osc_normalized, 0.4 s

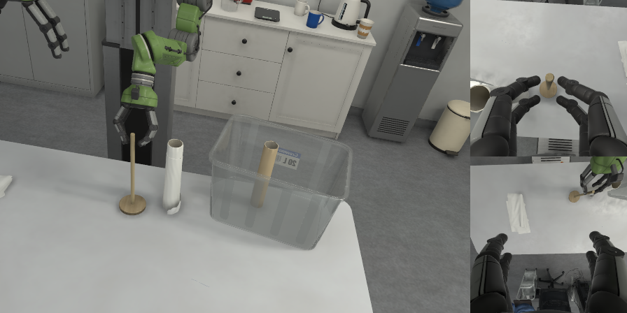R 635 -39 532, 0 0 -100, 0 100 0, 126, tips 18 -74 147, 18 74 147, -18 74 147, -18 -74 147. L 507 151 236, 54 2 -84, 4 -100 0, 26, tips 18 21 146, 18 -21 146, -18 -22 146, -18 21 146. Camera 1392 401 908, -80 3 -60, -8 98 15

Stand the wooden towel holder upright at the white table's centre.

[0.000, 0.000, 0.000, 0.000, 0.000, 0.000, -1.00, 0.000, 0.000, 0.000, 0.000, 0.000, 0.000, 0.000, 0.000, 0.000, 0.000, 0.000, 0.000, -0.002, -0.006, -0.005, 0.000, 0.000, 0.000, 0.74, 0.000, -0.038, 0.003, 0.000, 0.038, 0.004, 0.000, 0.038, 0.006, 0.000, -0.044, 0.004]
